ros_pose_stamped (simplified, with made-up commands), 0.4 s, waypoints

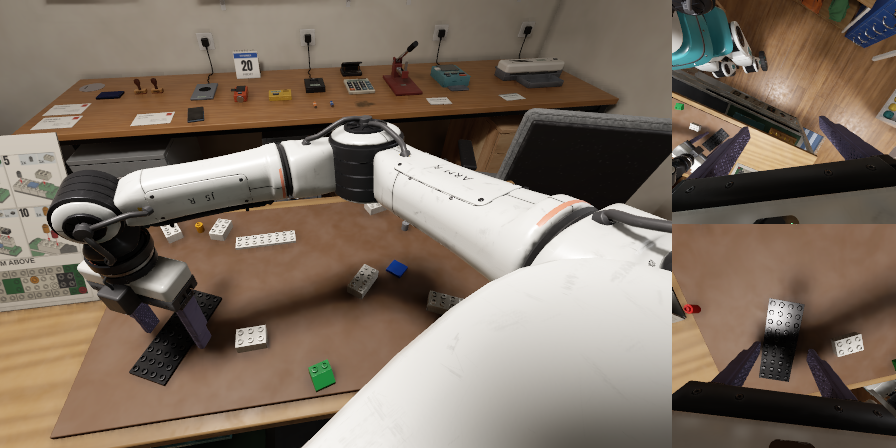R 493 -43 899, 1 0 -100, -85 -52 -1, 87. L 332 376 1275, 0 0 -100, 0 100 0, 128. Base. Head -43 43. Camera 131 -56 1372, 54 -50 -68, -68 -73 0
right_pose: {position: {x: 0.4927, y: -0.0428, z: 0.8993}, orientation: {x: -0.873, y: 0.488, z: -0.003, w: 0.003}}
right_gripper: {position: 0.0865}
left_pose: {position: {x: 0.3317, y: 0.3760, z: 1.2751}, orientation: {x: 0.000, y: 1.000, z: 0.000, w: 0.000}}
left_gripper: {position: 0.1280}
base: {forward: 0.0000, left: 0.0000, turn_left: 0.000}
head: {pan: -0.748, tilt: 0.752}

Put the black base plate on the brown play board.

right_pose: {position: {x: 0.5031, y: -0.0479, z: 0.9074}, orientation: {x: -0.868, y: 0.497, z: -0.001, w: 0.000}}
left_pose: {position: {x: 0.3319, y: 0.3761, z: 1.2748}, orientation: {x: 0.000, y: 1.000, z: 0.000, w: 0.000}}
